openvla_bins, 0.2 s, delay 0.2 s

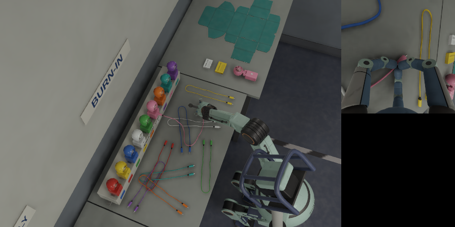R 191 -38 2126, -9 -15 99, 74 -67 -3, 5, tips 0 -11 133, 8 4 131, -9 6 133. Base. Camera 1868, -4 -47 -88

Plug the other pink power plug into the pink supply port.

128 125 122 128 128 128 0 128 129 128 126 127 127 130 127 128 128 128 128
